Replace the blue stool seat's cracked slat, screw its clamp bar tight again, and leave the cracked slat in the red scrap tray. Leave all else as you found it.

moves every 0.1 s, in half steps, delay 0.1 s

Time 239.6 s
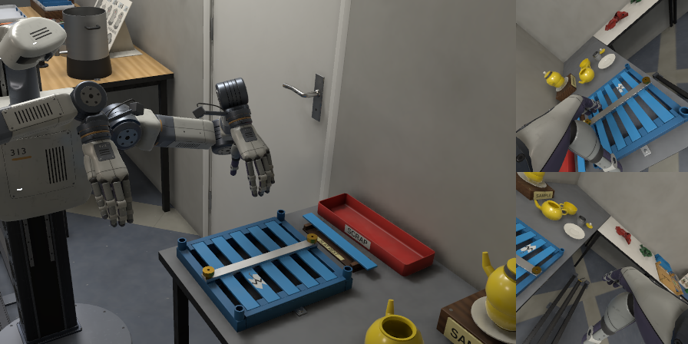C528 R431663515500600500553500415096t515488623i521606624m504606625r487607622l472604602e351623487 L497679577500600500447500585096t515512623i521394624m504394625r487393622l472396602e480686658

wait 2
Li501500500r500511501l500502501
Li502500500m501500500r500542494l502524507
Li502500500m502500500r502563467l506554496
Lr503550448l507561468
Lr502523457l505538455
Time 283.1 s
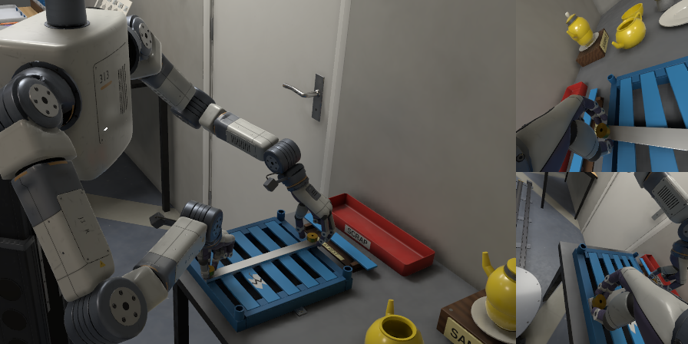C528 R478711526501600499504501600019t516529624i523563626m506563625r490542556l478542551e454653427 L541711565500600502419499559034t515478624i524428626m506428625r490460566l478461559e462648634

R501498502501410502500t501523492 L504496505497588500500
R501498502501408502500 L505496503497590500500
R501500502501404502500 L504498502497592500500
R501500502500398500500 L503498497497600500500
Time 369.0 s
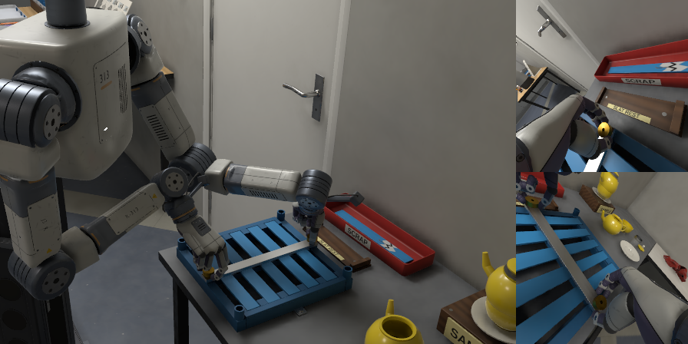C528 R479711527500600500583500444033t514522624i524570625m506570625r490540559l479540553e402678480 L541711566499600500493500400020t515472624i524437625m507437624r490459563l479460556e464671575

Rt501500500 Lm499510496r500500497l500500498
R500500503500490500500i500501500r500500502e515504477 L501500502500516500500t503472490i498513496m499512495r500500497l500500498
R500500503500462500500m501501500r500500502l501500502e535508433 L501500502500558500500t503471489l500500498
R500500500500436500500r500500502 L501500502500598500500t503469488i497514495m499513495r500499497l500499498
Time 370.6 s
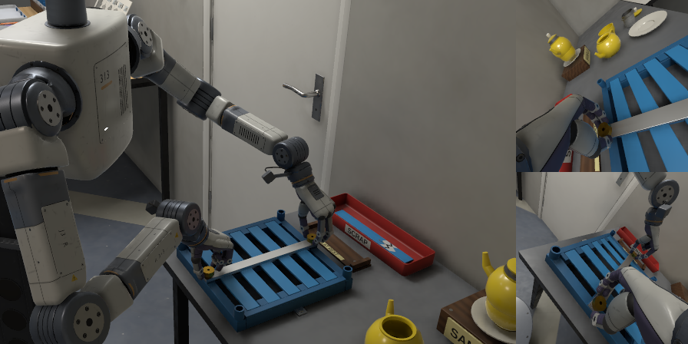C528 R478711527500600500556500583035t515522624i524571625m507572625r490540566l478539559e433667431 L541711566501600501438499579019t517471624i524436625m505437625r490457556l478458551e465645635

R502500499500444500500 L500500500498590501500t499478493
R500500500500438500500 L499500498498598501500
R500500500501432502500 L497500500498610501500t496480493m500509496
R501500502501424502500 L497500500498620501500
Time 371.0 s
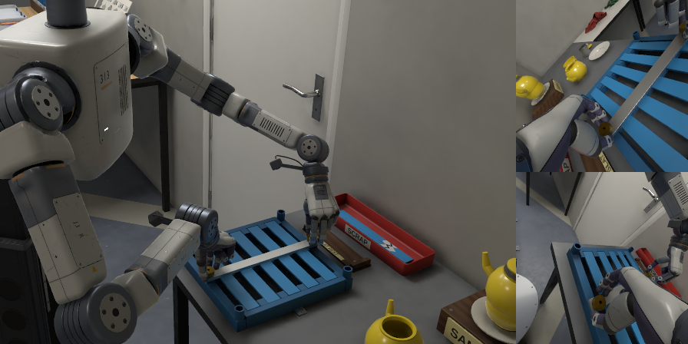C528 R479711527500600500519500598035t515522624i524571625m507572625r490540566l478539559e446659427 L542711566501600500496500600019t519471624i524435625m506438625r490457556l478458551e475644628

R501500502501422502500 L496500498498624501500
R498498501500420500500t500509500i500496500m500491500 L494500500500626500500t494478492i498515495
R498498501500420500500 L496500501500626500500t495476491m500510496
R498500501500420500500t500504500i500496500m500496500 L497498503500600500500t493474490i497515495m500510496
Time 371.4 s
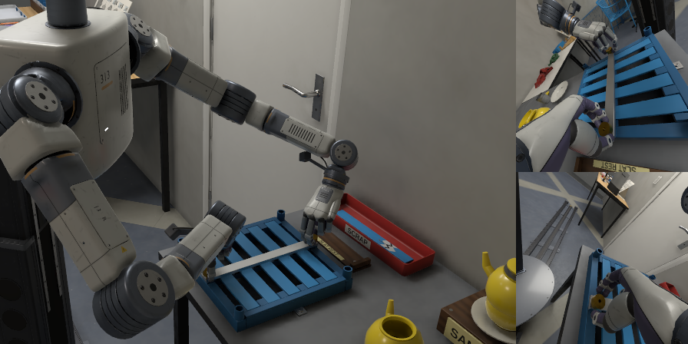C528 R479711527500600500468500595025t515527624i524568625m507565625r490540566l478539559e460651430 L541712566500600500569500572018t521470624i524437625m506437625r490457556l478458551e490641611

R498500501501420502500t500497500i500496500m500497500 L500498500500560500500m500512495
R500498503500436503500i500496500m500501500 L503498500500526500500t490475490i498512496
R500498503498460501500t500501500i500498500 Lt488476491
R498500501500512500500t501511498i499497499m500497499r500500499l501500499
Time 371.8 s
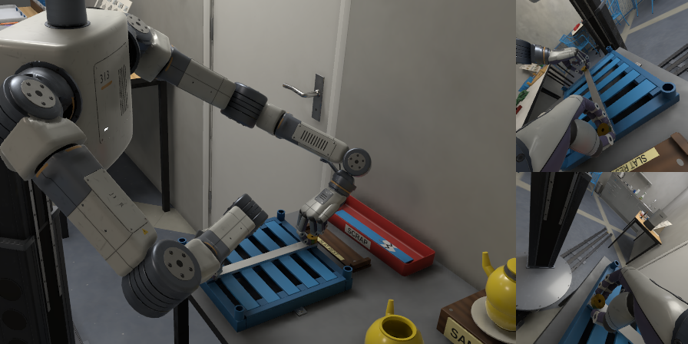C528 R479711527500600500432500573025t515525624i524565625m507565625r490540566l478539559e468648438 L541711567499600499586501551016t521469624i524439625m506436625r490457556l478458551e494639604

R499502498499570498500t502520495i498493498m499492497r500500497l501500497
R497502497500610500500t502525492i498490497m499489496 Lt489480492i498507498m499513495
R496500498501622502500t504526491i498488496m499491496r500500497l501500497 L504498492t489482493i499505498m499512495
R496500501503622500500t506528489i498486495m500490495r500500497l501501497 Lt489484494m500511496
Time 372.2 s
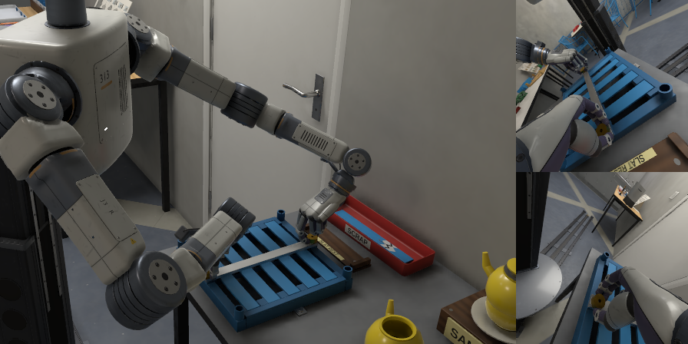C528 R479712527500600499481501598018t512529624i523564625m506561624r490540563l479539556e458652429 L541711567499600500586501551016t519468624i524440624m506435626r490457556l478458551e494639604

R497500503502622499500t508529489i498485495m500488495 Lt489485494i499505498m500512495
R495498504502624499500r500500497l500500498e368586515 Li499504499m500513495
R495498504502628499500l500500498 Lt489484494
R497498505502632499500t510529489i498487496m499490496r500501497l500500498 Lt489480492i499506498m499514494
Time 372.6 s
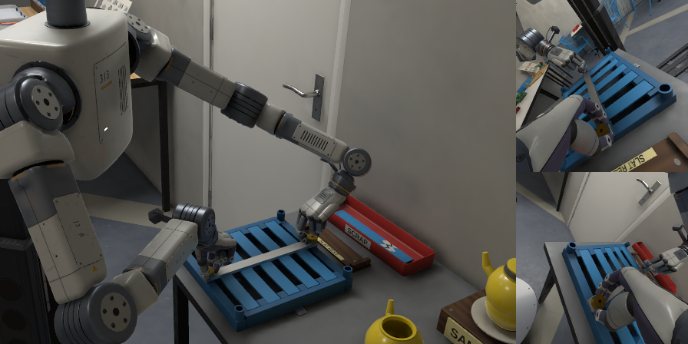C528 R479712526499600499557501582017t510529624i523563625m506560624r490540559l479540553e436666430 L541711567499600500586501551017t518470624i524440624m507435626r490457556l478458551e494639604

R497498505502634499500t510527490i498488496l500501498 Lt489479492
R498498504502618499500t511525492i498490497m500492497r500501498
R498498504502578499500t511523492i499491497m500493497r500501498l500501499 Lm500515494
R500498506502534499500t511521493i499491497l500501499
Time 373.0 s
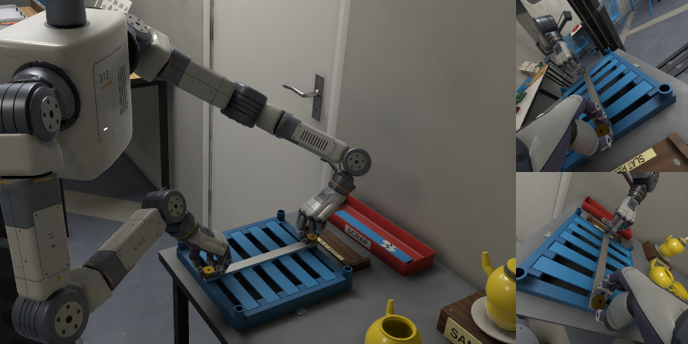C528 R479712526499600500597501523018t510529624i523563625m506561624r490541557l479541551e415677448 L541711567499600500586501551016t518469624i524441624m506435626r490457556l478458551e494639604

Rt512520494i499492497m500493497r499501499
Rt512519495i498492498r499502499l500501500
Rt512519494
Rt512520494
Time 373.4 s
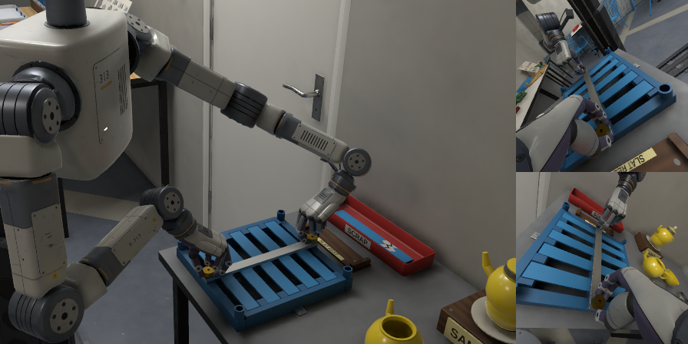C528 R479712526499600500598501520018t511528624i523563625m506561624r490543556l478542551e415677449 L541711567499600500586501551017t518470624i524441624m507435626r490457556l478458551e494639604

R498498507502502499500t511517496i499493498m500494498 Lt494483494i499504499m499513495
Rt505507499i500497499m500498499 Lt496492498i500502500m500505498
Rt500499500i500501500m500501500 Lt500501500i500499500m500499500
Rt500497500i500503500m500503500 Lt499503500i500497500m500497500
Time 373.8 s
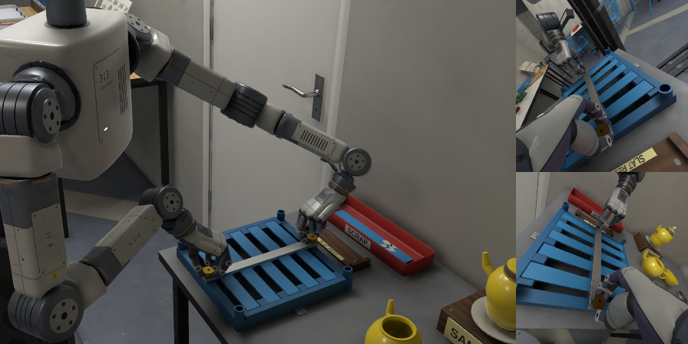C528 R479711526500600500598500519020t510528624i524564625m506562625r490543556l478542551e414677450 L541711567499600500586501551018t519471624i524440625m507434626r490457556l478458551e494639604

R500498506t501495500i500505500m500504500 L505498493t498505500i500496500m500495500
Rt503487500i500514500m500515500r500499502l501498502 Lt497514500i501484500m500487499r500502503l500501503
Rt504487500m500518500r500498506l500499503 Lt497515500i500481500m500488500r500503504
Rt503492500m500512500r500499504l501498506 L500500500t498510500i499485500m500492500r500502507l501502506
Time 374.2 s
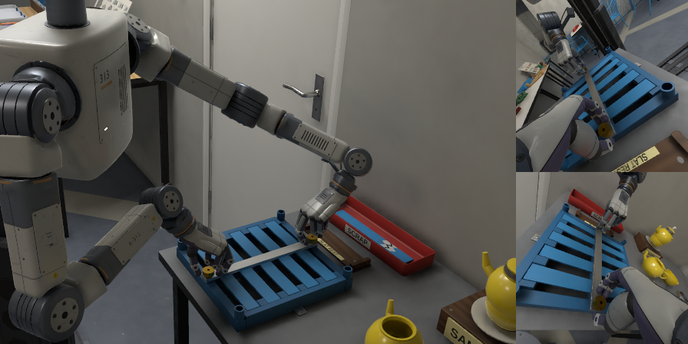C528 R479711527500600500598500519045t512516624i524576625m506576625r490542558l478541553e414677450 L541711566500600499586501551044t517483624i525425625m507423625r490459558l478459553e494639604

Rt502498500i500503500m500504500r500498506l500500504 Lt498503500i499496500
Rm500499500r500499505l500500502 Lr500501503l500500503
Rt501501500r500498503l500500502 Lr500500502l500500502
Rr500500502 Lr500500502l500500502
